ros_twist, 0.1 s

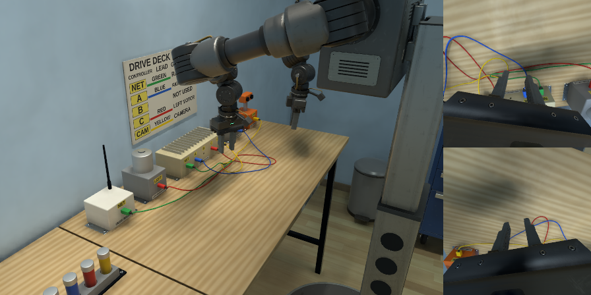R 343 -240 133, 9 4 -100, -48 88 -1, 30. L 465 77 123, 7 -3 -100, 40 92 0, 35. Base. Camera -166 1094 681, 49 -76 -42, -84 -54 0

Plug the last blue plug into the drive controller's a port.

finished: true
